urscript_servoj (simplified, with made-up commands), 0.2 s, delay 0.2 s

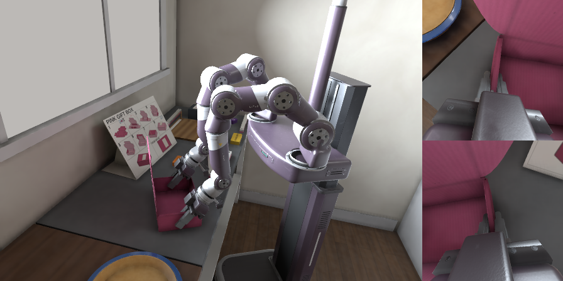R joints -17 40 53 89 15 -40 -1, 474 -103 838, 62 1 -78, 4 -100 2, 14. L joints -15 50 39 100 15 -49 2, 466 126 830, 64 4 -77, 3 -100 -2, 14. Torso joints 781. Base. Camera 570 876 1529, -23 -87 -44, -97 23 7
right: servoj([-0.2938, 0.6946, 0.9185, 1.5521, 0.2675, -0.6916, -0.0166])
right: rq_move(218)
left: servoj([-0.2607, 0.8666, 0.6878, 1.7466, 0.2686, -0.8499, 0.0312])
left: rq_move(218)
set_torso([0.781])
set_base([0.000, 0.000, 0.0000])

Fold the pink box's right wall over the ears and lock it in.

right: servoj([-0.3047, 0.7709, 0.9407, 1.4890, 0.2916, -0.7818, -0.0210])
right: rq_move(226)
left: servoj([-0.2650, 0.8819, 0.6983, 1.7352, 0.2749, -0.8895, 0.0276])
left: rq_move(225)
set_torso([0.780])
